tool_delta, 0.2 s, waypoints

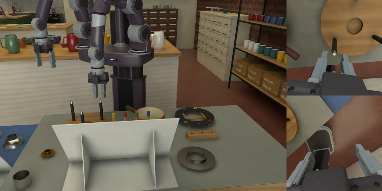R -555 355 1318, 1 100 0, -91 1 40, 94. L -230 476 1155, 1 100 0, -98 0 19, 31. Base. Camera 645, 0 38 92, 100 1 0

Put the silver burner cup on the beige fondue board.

R499500500 L500500500 B503498514
